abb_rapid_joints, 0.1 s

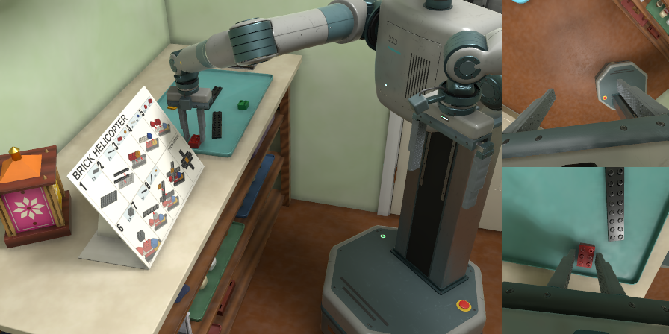R joints 101 -15 118 104 85 63 48, 547 -450 833, 0 0 -100, -73 68 0, 42. L joints -6 127 20 132 125 -74 46, 381 358 1105, 0 0 -100, 0 -100 0, 128. Torso joints 664. Base. Camera 1078 884 1757, -38 -71 -60, -86 51 -5
T_ROB_R: MoveAbsJ [100.7,-15.4,118.1,104.2,85.4,63.2,48.0], vmax, fine, tool0;
T_ROB_R: g_MoveTo 41.6;
T_ROB_L: MoveAbsJ [-6.2,126.7,20.3,132.4,125.3,-74.1,46.2], vmax, fine, tool0;
T_ROB_L: g_MoveTo 128.0;
Set_torso [663.6];
Set_base [0.0,0.0,0.0];

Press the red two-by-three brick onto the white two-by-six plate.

T_ROB_R: MoveAbsJ [100.1,-15.3,118.4,104.0,86.1,62.8,47.8], vmax, fine, tool0;
Set_base [0.1,-0.1,0.0];
